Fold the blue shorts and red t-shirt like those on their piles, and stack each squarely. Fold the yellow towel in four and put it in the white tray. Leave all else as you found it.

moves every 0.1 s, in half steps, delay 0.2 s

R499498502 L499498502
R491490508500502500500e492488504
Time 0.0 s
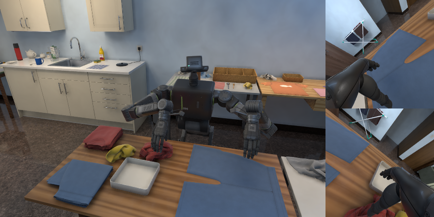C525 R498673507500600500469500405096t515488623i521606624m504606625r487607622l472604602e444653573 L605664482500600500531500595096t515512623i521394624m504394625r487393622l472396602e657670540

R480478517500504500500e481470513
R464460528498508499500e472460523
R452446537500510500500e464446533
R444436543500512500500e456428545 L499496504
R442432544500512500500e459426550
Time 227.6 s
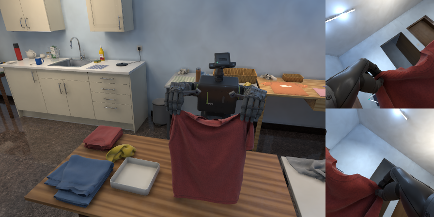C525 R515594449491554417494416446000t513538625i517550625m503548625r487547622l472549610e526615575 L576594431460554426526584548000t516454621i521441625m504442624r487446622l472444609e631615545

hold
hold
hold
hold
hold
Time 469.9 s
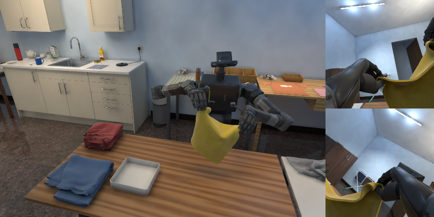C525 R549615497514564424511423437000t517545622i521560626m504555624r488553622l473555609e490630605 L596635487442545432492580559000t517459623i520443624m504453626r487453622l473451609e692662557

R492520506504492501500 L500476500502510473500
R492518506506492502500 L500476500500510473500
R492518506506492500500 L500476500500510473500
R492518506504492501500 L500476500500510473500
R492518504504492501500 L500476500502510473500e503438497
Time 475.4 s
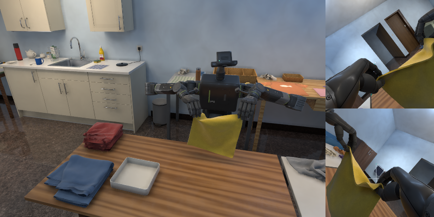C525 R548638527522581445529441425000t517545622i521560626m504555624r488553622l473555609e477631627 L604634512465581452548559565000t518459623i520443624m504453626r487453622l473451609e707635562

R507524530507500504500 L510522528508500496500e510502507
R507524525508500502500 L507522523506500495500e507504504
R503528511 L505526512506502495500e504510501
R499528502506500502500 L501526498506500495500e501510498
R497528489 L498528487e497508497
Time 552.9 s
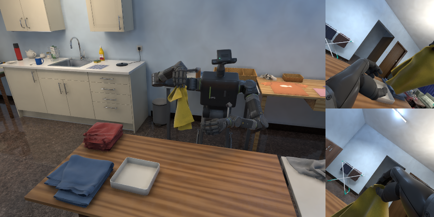C525 R526594527494564424495423436001t515544622i520561626m504560626r487554622l473555609e490618638 L553648517400506504505526596041t515481625i521426626m504426625r488424622l472422610e661683580

L492498499506498508500
hold
hold
hold
L501496503
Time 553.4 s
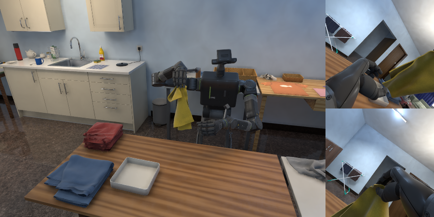C525 R526594527494564424495423436001t515544622i520561626m504560626r487554622l473555609e490617638 L550647516400500503503521598041t515481625i521426626m504426625r488424622l472422610e656685582

hold
hold
L504496501
hold
hold
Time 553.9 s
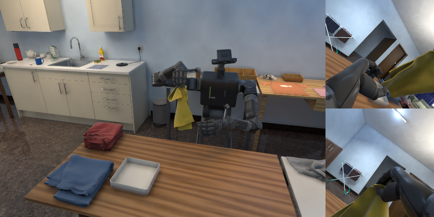C525 R526594527494564424495423436001t515544622i520561626m504560626r487554622l473555609e490617638 L550647516400500503503521598041t515481625i521426626m504426625r488424622l472422610e656685582

L501496503
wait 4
L497498501t500499500r500501500l500501500
L489498503i500501500
L476498503m500501500
L470500503t500498500i500502500r500501500l500501500
L468500502t500499500i500501500r500501500
L468500502t500498500i500501500r500502500l500501500
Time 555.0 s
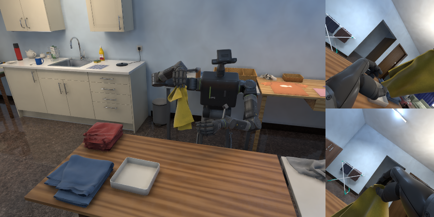C525 R526594527494564424495423436001t515544622i520561626m504560626r487554622l473555609e490617638 L546647517400500503503521598039t515481625i521426626m504426625r488425622l472423610e652684582

L468500502m500501500r500501500
L468500502r500501500l500501500
L474500502
L482498503e487486496
L493498502e495488494
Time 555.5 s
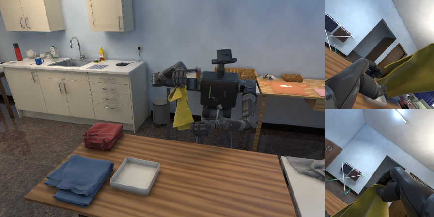C525 R526594527494564424495423436001t515544622i520561626m504560626r487554622l473555609e490617638 L537648517400500503503521598036t515479625i521428626m504427625r488427622l472425610e644682583

Le499494496
hold
hold
hold
hold
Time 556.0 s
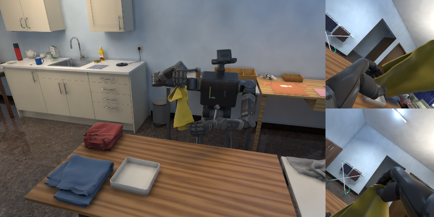C525 R526594527494564424495423436001t515544622i520561626m504560626r487554622l473555609e490618638 L536648517400500503503521598036t515479625i521428626m504427625r488427622l472425610e644681582

hold
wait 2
Lt500498500i500502500r500502500l501503500
Lt500494499i500504499m500502500
Lt500496500i500504500m500503500r500503500
Lt500495499i500503500m500502500r500503500l500503500
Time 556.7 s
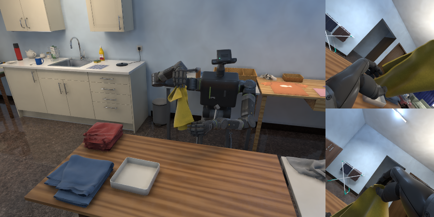C525 R526594527494564424495423436001t515544622i520561626m504560626r487554622l473555609e490617638 L536648517400500503503521598035t515478625i521429626m504427625r488428622l472426610e644681582

Lt500501500i500500501r500501500l500499500
Lt500497500i500502500m500501500r500501500l500502500
Lt500491498i500505498m500503499r500503500l500503500
Lt500498500i500503499m500503500l500503500
Lt500497499i500504499l500502500
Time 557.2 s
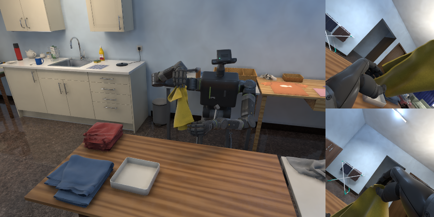C525 R526594527494564424495423436001t515544622i520561626m504560626r487554622l473555609e490617638 L536648517400500503503521598024t515471624i521434625m504431625r488431622l473430610e644681582

Lt500504501i500497501m500500501
Lt500500501i500501501m500504500r500503500l500503500
Lt500497499i500501500m500502499
Lt500501500i500501500m500501500r500501500l500501500
Lt500498500i500502500m500501500r500501500l500501500
Lt500492498i500505499m500503499r500502500l500503500
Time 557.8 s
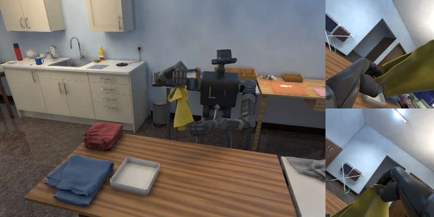C525 R526594527494564424495423436001t515544622i520561626m504560626r487554622l473555609e490617638 L536648517400500503503521598018t515469624i521436625m504435625r488436622l472433610e644681582

Lt500499501i500502500m500503500
Lt500498500i500502500m500501500
Lt500505502i500498501m500499501
Lt500499500i500501500m500501500
Lt501490497i500505498m500503499
